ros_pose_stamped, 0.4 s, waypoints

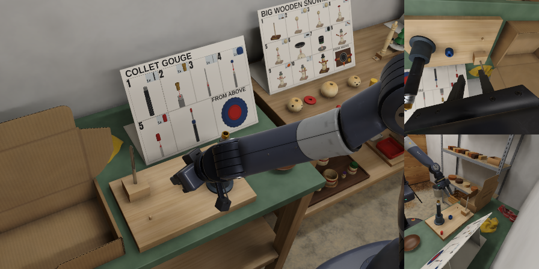R 449 357 207, 56 25 -79, -42 91 -1, 34. Camera -105 562 959, 63 -29 -72, -37 -93 4
pose: {position: {x: 0.4490, y: 0.3574, z: 0.2070}, orientation: {x: -0.202, y: 0.923, z: 0.067, w: 0.320}}
gripper: {position: 0.0340}

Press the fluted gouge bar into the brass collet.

pose: {position: {x: 0.5424, y: 0.4362, z: 0.1667}, orientation: {x: -0.221, y: 0.918, z: 0.077, w: 0.319}}
